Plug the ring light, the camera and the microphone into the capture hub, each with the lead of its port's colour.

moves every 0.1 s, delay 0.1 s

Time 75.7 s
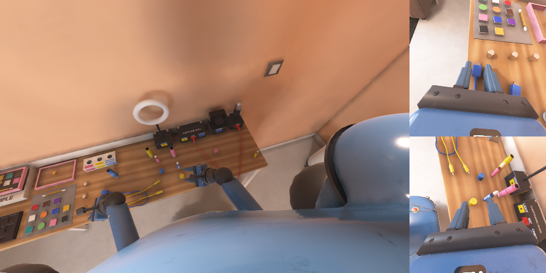C558 R471691312428564525484448584043e561647233 L359708269425565486481500598031e448652213

R512502495 L535489527514503501500
R509501497 L540491532516503500500
R506501498 L543493533517503499500
R505501498 L543494534518503498500
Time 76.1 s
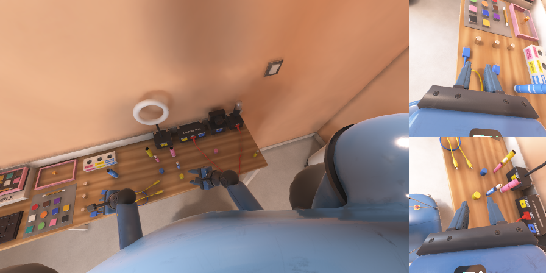C558 R476692310427564526484448584043e561646228 L373702280424565502485480597031e447651206

R506501498 L543494533518503497500
R506501497 L543494533517503496500
R506502497 L544494534517504494500
R505502498 L544494534517504493500
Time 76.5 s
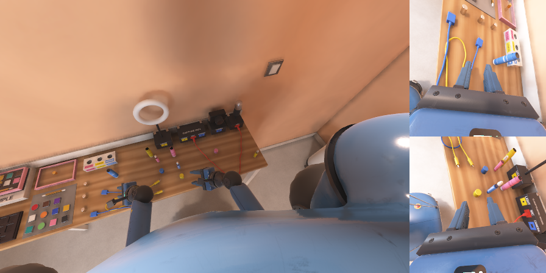C558 R479693309427564526484448584043e561645225 L392699295427564522488456589031e441650203

R505501498 L544494534516503492500
R505501498 L544495533515503491500
R505501499 L542495531513503491500
R504501499 L537495528512503491500
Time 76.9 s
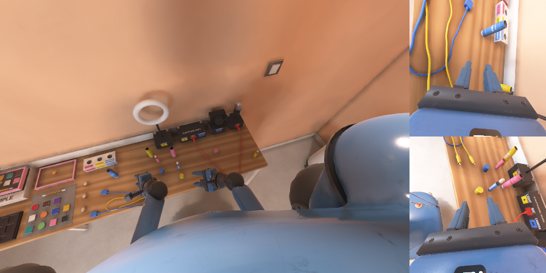C558 R481694308427564526484448584043e560644223 L411697309435564541486437576031e436651207

R503500498 L528496521509503492500
R502500498 L519498513505502495500
L510499507503501497500
hold
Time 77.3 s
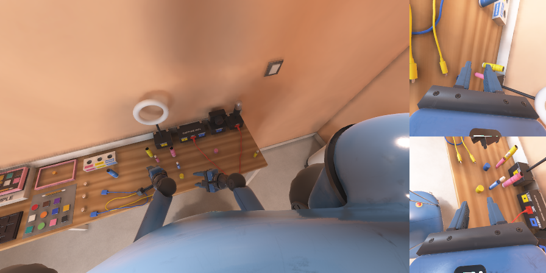C558 R482694308428564526484448584043e560643222 L424695318443564552481429568031e435652211

hold
hold
hold
B499503499
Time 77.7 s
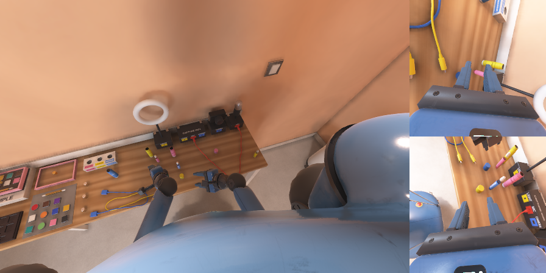C558 R482694308428564526484448584043e560643222 L424695319445564553481428567031e435652212

B498507498
B497512496
B496517495
B495523493
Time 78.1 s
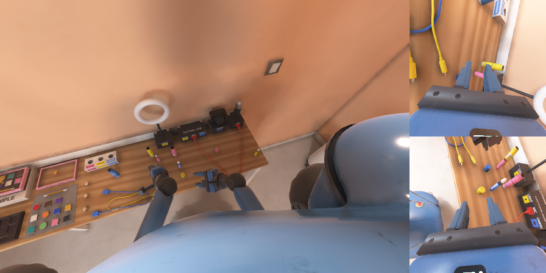C558 R482694308427564526484448584043e560643222 L424695319444564553481428567031e435652212

B494528492
B493531490
B492535489
B491538488
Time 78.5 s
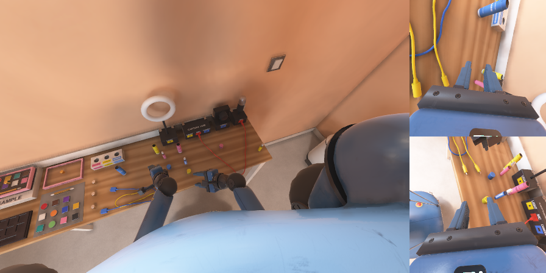C558 R482694308428564526484448584043e561643223 L424695319444564553481428567031e436652212

B491542487
B490545486
B490548486
B489549485
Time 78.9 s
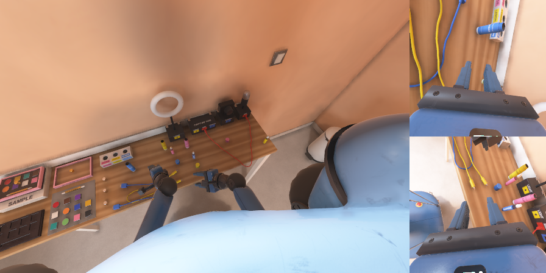C558 R482694308427564526484448584043e562643223 L424695319444564553481428567031e437652213

B489551484
B488552484
B488553484
B488553483
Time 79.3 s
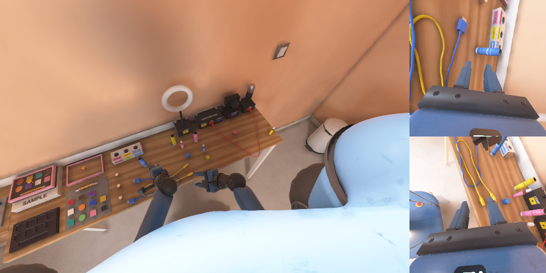C558 R482694308428564526484448584043e562643224 L424695319444564553481428567031e437652213

B489552483
B489551484
B489550485
B489549485
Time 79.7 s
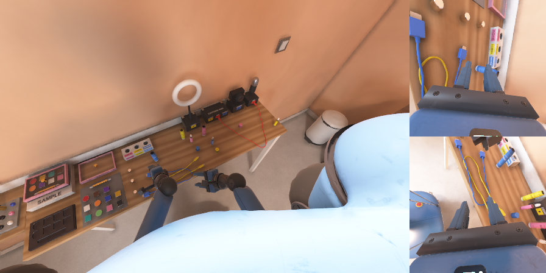C558 R482694308428564526484448584043e562643224 L424695319445564553481428567031e438652213

B490546486
B490544486
B491540487
B491537489
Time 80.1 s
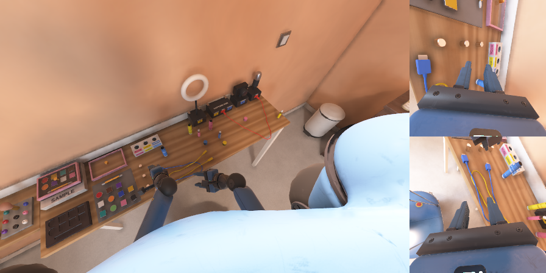C558 R483694308428564526484448584043e562643224 L424695319445564553481428567031e437652213

R501500501 B492533490
B494529491
B495524492
B495520494
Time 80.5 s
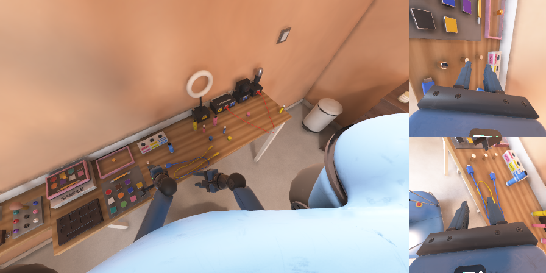C557 R483694308428564526484448584043e561643223 L425695319445564553481428567031e436652213

B496515495
B498510497
B499505499
hold
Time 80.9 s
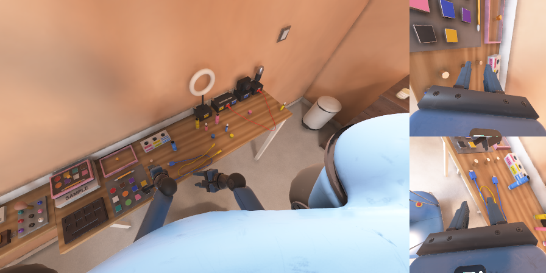C557 R483694308428564526484448584043e560643222 L425695319445564553481428567031e436652212

hold
hold
hold
hold
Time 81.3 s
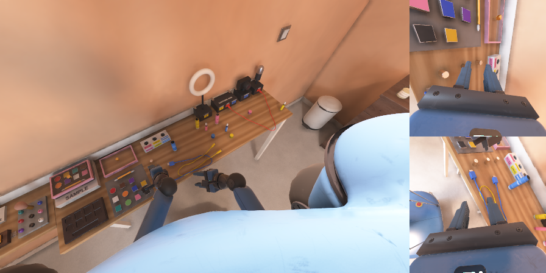C558 R482694308427564526484448584043e559643222 L424695319444564553481428567031e434652211

L501500500500500499497
L508500505502501496500
L518500511504501491500
L530500518505502485500
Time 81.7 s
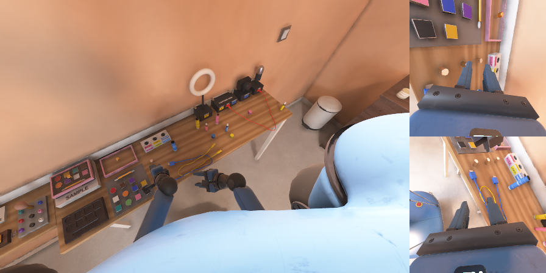C558 R482694308428564526484448584043e560643222 L427695321448566554478428566028e435652212

L539500523505502480500
L545501526504502477500
L549501527502501476500
L550500528499500476500
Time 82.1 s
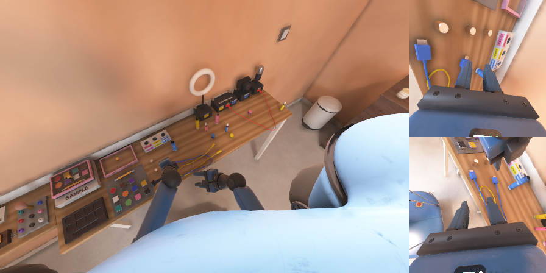C558 R482694308428564526484448584043e560643222 L444696331471574560458433562028e436653218

L550500527496500476500
L549501526494499478500
L549501526492498480500
L549501525490498482500
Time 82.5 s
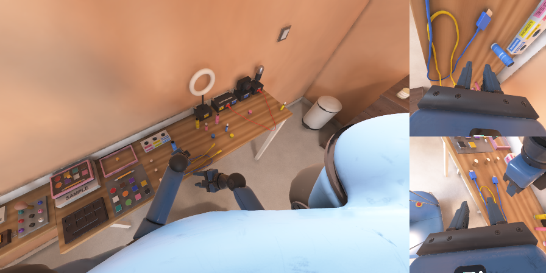C558 R482694308428564526484448584043e560643222 L466696343497583555437455564028e441653233

L548501525488497484500
L547501524487496487500
L546501524486496489500
L543501522487496492500
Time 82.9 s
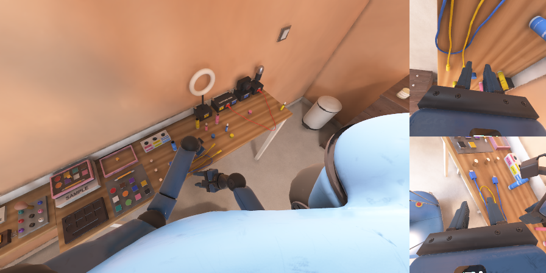C558 R482694308428564526484448584043e560643222 L488697354514591540427483566028e450648254

L538501519488496494500
L528502514491496496500
L518502509494497498500
L509501503
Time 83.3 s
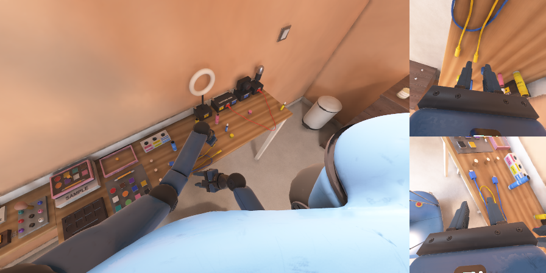C558 R482694308428564526484448584043e559643222 L502698362519595525422499562028e459638273

hold
hold
hold
L501510502
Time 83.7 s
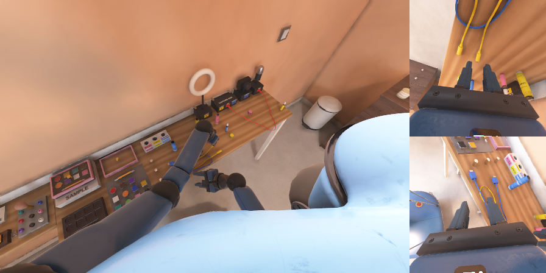C558 R482694308428564526484448584043e560643222 L504698363519595524421500562028e461635276

L502520504
L503526505
L503528505
L502524503
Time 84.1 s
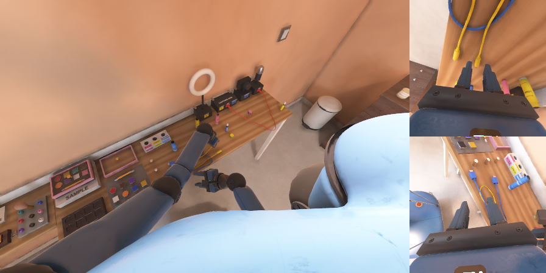C558 R482694308428564526484448584043e560643222 L505707364519595524422500562028e462633278

L501516501
L500507500
hold
hold
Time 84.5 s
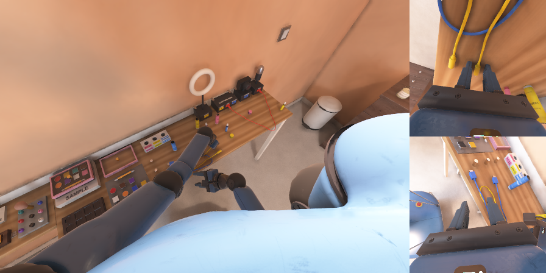C558 R482694308428564526484448584043e560643222 L505713365519595524422500562028e464629282

L500500500500500500472
hold
hold
hold
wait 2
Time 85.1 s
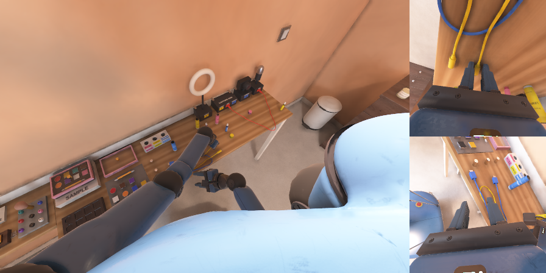C558 R482694308428564526484448584043e560643222 L505713365519595524422500562012e464629282

hold
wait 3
R505500505504501497486 L500492500
R511500511509502493500 L500482500
R517501518514503488500 L500473499
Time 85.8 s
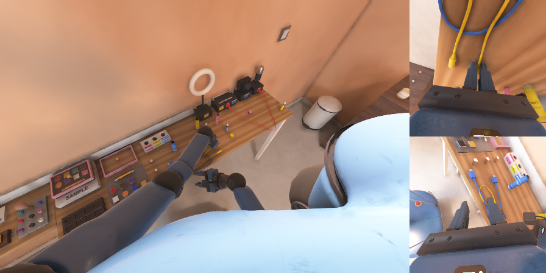C558 R483694309429565527483446583043e560643221 L505712365519595524422500562011e463630281

R522501524517503483500 L499466499
R527501527517503479500 L491461500500496500500
R528501528516503477500 L482458501499491499500
R524500525512502479500 L472461500499487499500
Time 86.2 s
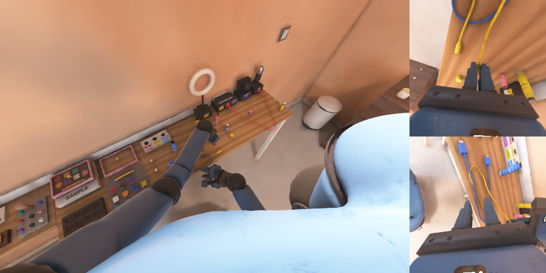C558 R493695318447571546472434570029e561643222 L503697365519595525420500560011e461634277

R521500521508502481500 L463463500499483499500
R519500517505502483500 L458465500499481498500
R517500515504501485500 L457467500499480498500
R516500515503501485500 L456468499499479498500
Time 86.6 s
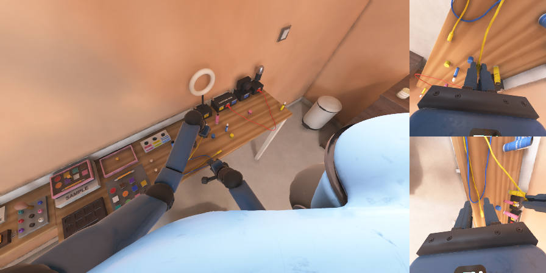C558 R502695328469576557454436561029e561645226 L489680365515595528408503540011e455638273

R515499516502502484500 L456469499500479498500
R514496520503504481500 L456470500500480498500
R513493524504505477500 L457472499500481498500
R511490527503508473500 L465478499501485498500
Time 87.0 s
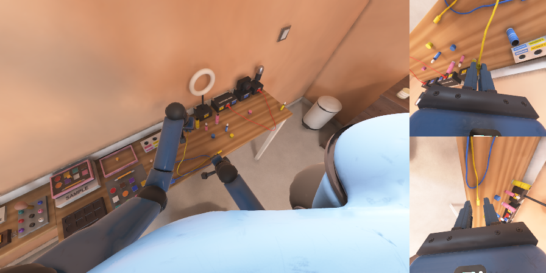C558 R509694335490579561441446560029e559648233 L470667364509594532401506510011e449640273

R508487527502510472500 L475486498501491498500
R504487525499512471500 L483492498502495498500
R502491521496513472500 L488495497503497498500
R500502517492512475500 L487495496503497498500
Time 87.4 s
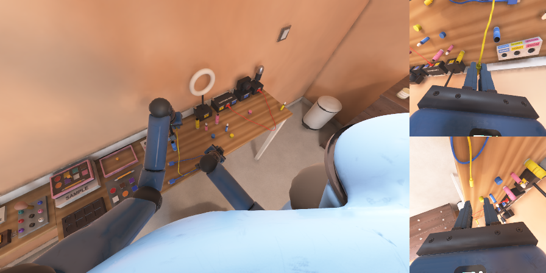C558 R513690347531572561432472568029e548653252 L458659363507593535401510494011e445641272

R500513514491510480500 L484494496503498498500
R499518509494507488500 L486496496503498498500
R499517503497503495500 L490497497503498498500
R500510500
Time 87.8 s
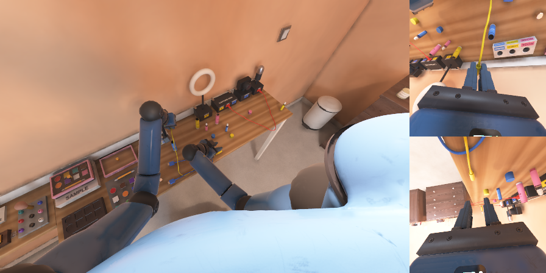C558 R513694353560564547439499579029e533652268 L452657361509591540401513491011e442643268

L500499498
R501501499 L501499499
hold
hold
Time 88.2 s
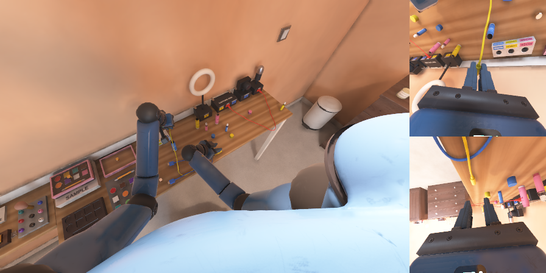C558 R512696353561564547439500580029e532652269 L450657361509591541402514490011e441643267

hold
R501505501500501500500
R503512501
R505519502500502500500
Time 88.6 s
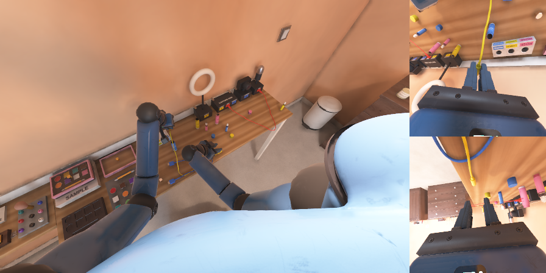C558 R513697353561564546440500580029e532652269 L450657361509591541402514490011e441643267

R506523502500502500500
R504522502
R503518501500501501500
R501513500
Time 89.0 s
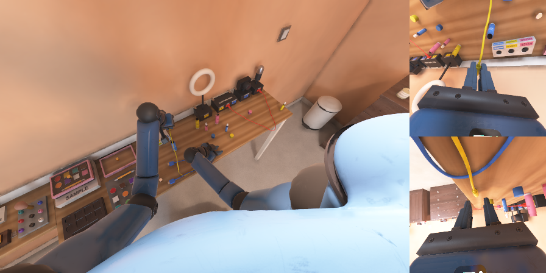C558 R515707354563564545442500581029e531652270 L450657361509591541402514490011e441643267

R500510500500500500500
hold
R500501500
hold
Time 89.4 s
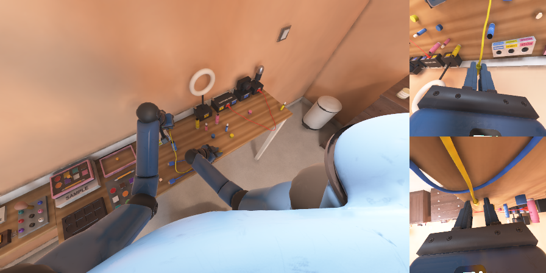C558 R515711355563564544442500582029e530652272 L450657361509591541402514490011e441643267

hold
hold
R500500499500500500472
hold
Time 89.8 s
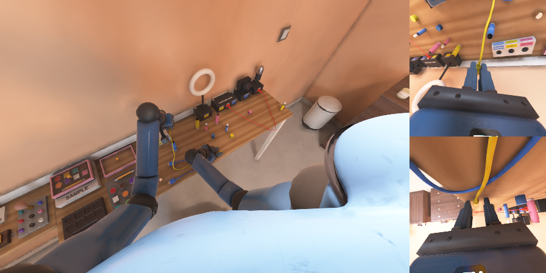C558 R515711355563564544442500582029e530652272 L450657361509591541402514490011e441643267

hold
hold
hold
hold
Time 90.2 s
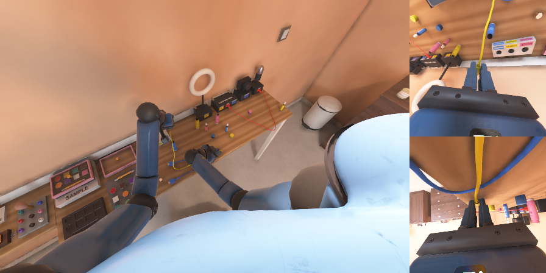C558 R515711354563564544442500582011e530652271 L450657361509591541402514490011e441643267

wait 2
R500491500 L508497498500499499500
R500481500 L519493497501498499500
R501472500 L531489495501496499500
R502465501 L540486493501494498500
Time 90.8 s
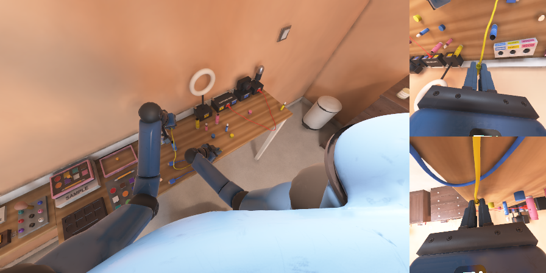C558 R515707354562564544442500582011e531652270 L454656360509590542402515489011e443643267

R506464505500496500500 L546484492502493498500
R510467511500490500500 L547484492502493498500
R515473517500485500500 L543485493501494497500
R520480521500481499500 L538486494501495497500
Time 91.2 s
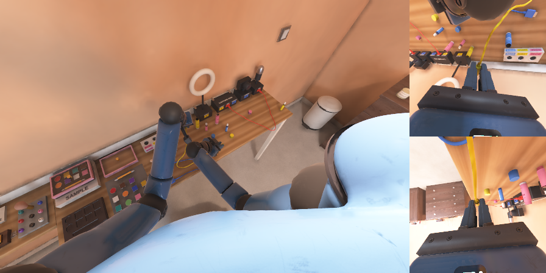C558 R517692357559565549436500577011e534653267 L473649357507589545404518479011e451642268

R521485523500479499500 L533489494501496498500
R520487524501479500500 L530490494501496499500
R520488523501479500500 L528490495501496499500
R520490522500479500500 L527490496501496498500
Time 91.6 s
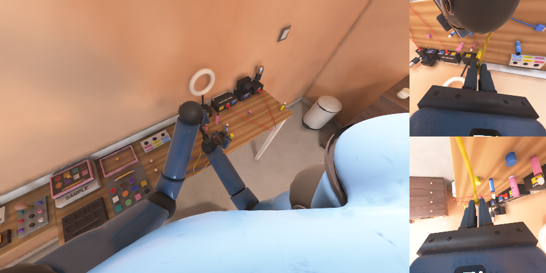C558 R526685367542565564416500555011e541653260 L489644355506588547406521472011e458640269

R519491520500480500500 L525491496501497498500
R517492518500482500500 L522492496501497499500
R512494513500487500500 L516494497
R508496509501491500500 L510496498500499499500
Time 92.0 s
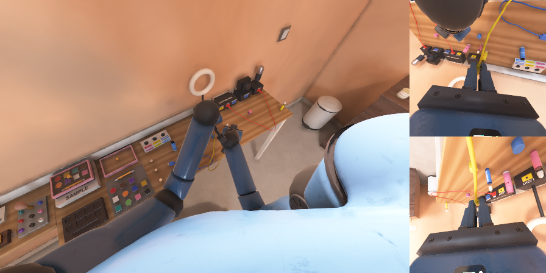C558 R534681376521565573404500527011e542653256 L500640353506587548408524468011e464638270

L505499499500499499500
R501499501
hold
hold
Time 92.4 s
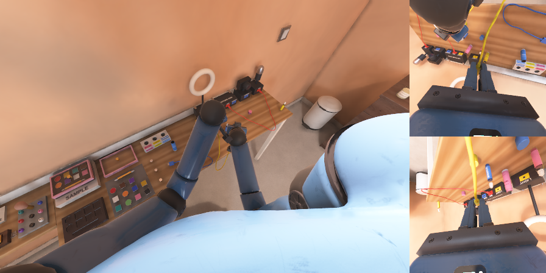C558 R537680379515564575402500519011e542653256 L503639352506587549409525466011e466637270

hold
hold
B501496500
B503487500
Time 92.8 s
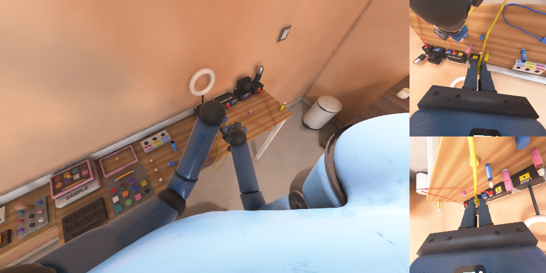C558 R537680379515564575402500520011e542653257 L503639352506587549409525466011e466637270

B507475500
B510463500
B512453500
B514446500
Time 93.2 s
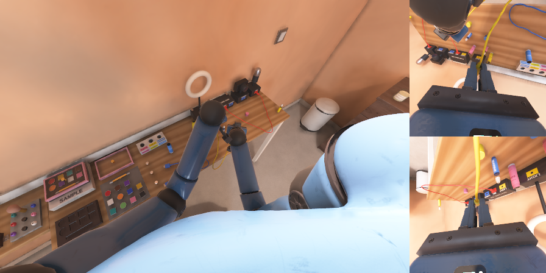C557 R538679379515564575402500520011e544653258 L503639353506587549409525467011e468637271

B515443500
R500500500500499500500 L500499500500500501500 B516442500
B515443500
B514447500
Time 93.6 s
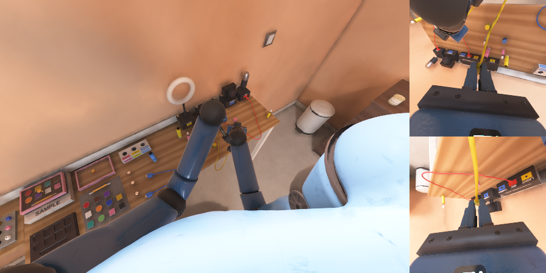C558 R536680379514564575402500519011e541653256 L502639352505587549409524467011e466637270

B512453500
B510462500
B507473500
B504485500
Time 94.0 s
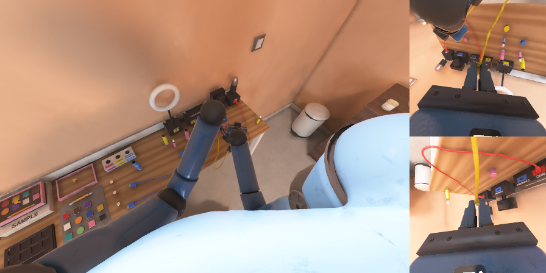C558 R536680378514565575402499519011e541653256 L502639352505587549409524466011e465637269

R496497497
hold
hold
hold
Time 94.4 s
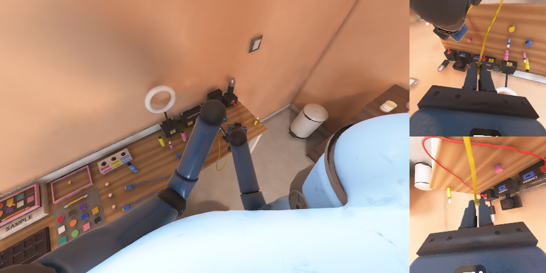C558 R537680379514564575402500519011e542653256 L502639352505587549409524466011e466637270

hold
hold
hold
hold
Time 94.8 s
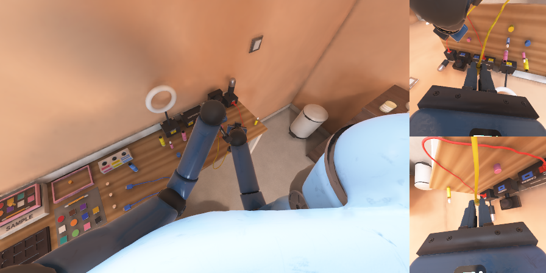C558 R536680379514564575402500519011e541653256 L502639352505587549409524467011e466637270

hold
hold
hold
hold
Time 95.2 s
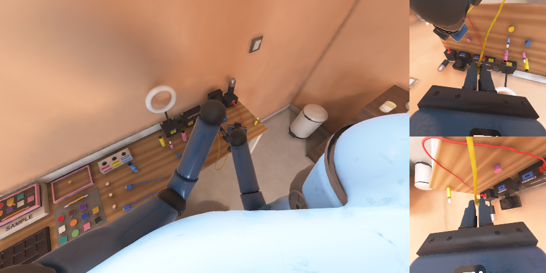C558 R537680379514564575402500519011e542653257 L503639353505587549409524467011e467637270

hold
hold
hold
R494500500500497500500 L497501500500499500500
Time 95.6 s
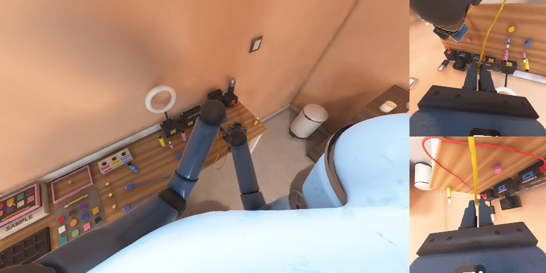C558 R537680379514564575402500519011e542653256 L502639352505587549409524467011e466637270

R487501502500493500500 L494503502499497500500
R478502503500489500500 L491506503498496500500
R471503504500485500500 L488507504498494500500
R465504505500482500500 L484509505498493500500
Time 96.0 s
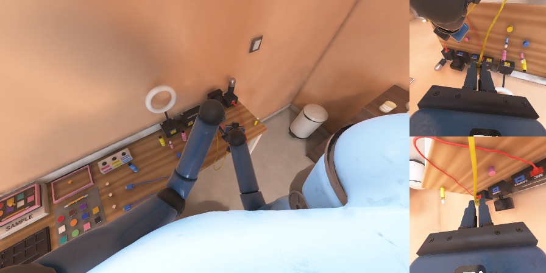C558 R531680379507564576400500509011e542653257 L500641353503588548410523463011e465637271

R461504506500481500500 L482511506497492501500
R457505507500481501500 L480513506497490501500
R455507508500480501500 L479513507497489500500
R454509509500480500500 L477515508496489499500
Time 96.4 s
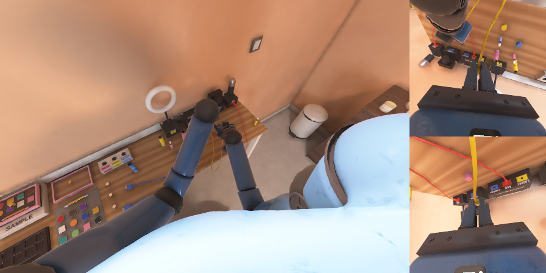C558 R514683382486564575402500481011e541653261 L492645356497590544416521451011e463637271

R452511511500482500500 L475515509496488499500
R451512512500484500500 L473517509496487499500
R453513513500486500500 L472518508496487499500
R458514513500490500500 L474516508496487499500
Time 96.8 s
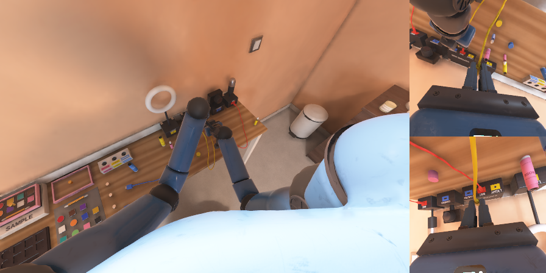C558 R493687387466564569411500455011e538652270 L481653359490592537427519435011e459637273

R465513513500494501500 L477514507496488499500
R475510510500497501500 L483511506497491499500
R485507507500499500500 L488507504499494499500
R493504503 L494503501500497500500
